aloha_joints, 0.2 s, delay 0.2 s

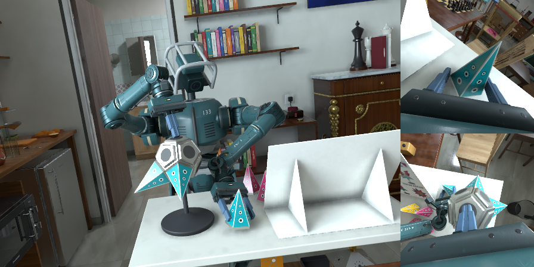R joints 110 18 -74 69 -92 94 27, 576 -56 308, 40 19 -90, 43 -90 0, 0. L joints 100 17 -123 89 36 -68 -53, 645 113 38, 82 21 -52, 38 -90 23, 74. Torso joints 273. Base. Camera 1589 21 512, -98 0 -21, 2 99 -12
[1.741, 0.291, -2.139, 1.545, 0.637, -1.188, -0.927, 0.68, 1.917, 0.316, -1.292, 1.208, -1.603, 1.637, 0.476, 0.00, 0.273, 0.000, 0.000, 0.000]

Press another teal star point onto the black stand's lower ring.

[1.772, 0.513, -1.921, 1.662, 0.879, -0.933, -0.890, 0.59, 1.905, 0.312, -1.300, 1.203, -1.598, 1.642, 0.472, 0.00, 0.271, 0.000, 0.000, 0.000]
